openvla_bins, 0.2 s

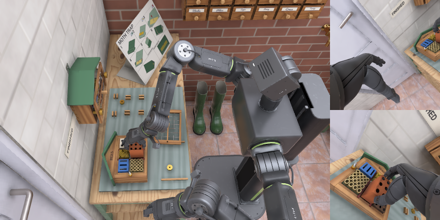R -126 156 1100, 0 55 83, -100 4 -3, 51, tips 13 6 104, 19 69 105, 5 69 105, -9 36 47, -18 35 42. L -3 305 778, 0 56 83, 100 -3 3, 81, tips 13 11 103, 20 -89 104, 6 -90 105, -8 -34 56, -18 -33 50. Base. Camera 1953, 1 -56 -83

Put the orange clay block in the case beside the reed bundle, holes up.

127 132 133 128 128 128 115 127 128 128 128 129 128 128 128 128 128 128 128 128 128 128 128 128 128 128 128 128 255 128 128 128 128 128 128 128 128 128 128 128 128 128 128 128 128 128 128
